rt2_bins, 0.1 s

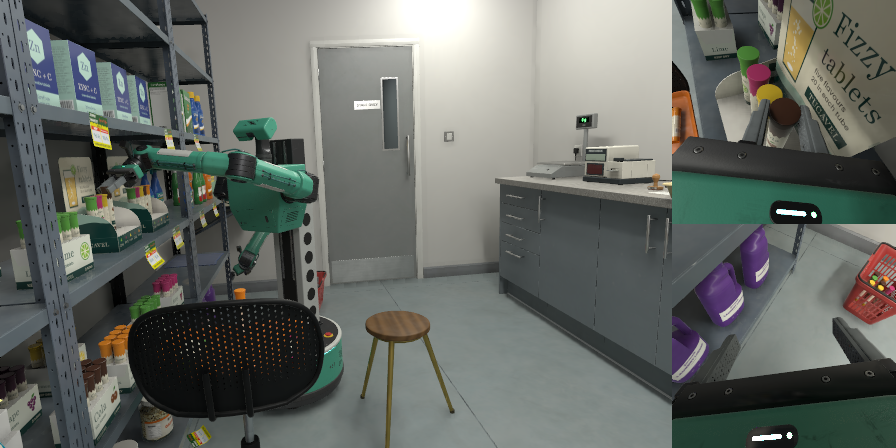R -68 -346 532, -43 -70 -57, -90 32 29, 110. L 779 -35 1085, 86 18 -47, 20 -98 0, 33. Base. Camera 1530 1391 1170, -81 -56 -17, -56 83 -5

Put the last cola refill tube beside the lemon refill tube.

0 128 128 128 128 128 128 0 128 128 126 128 128 128 190 128 128 128
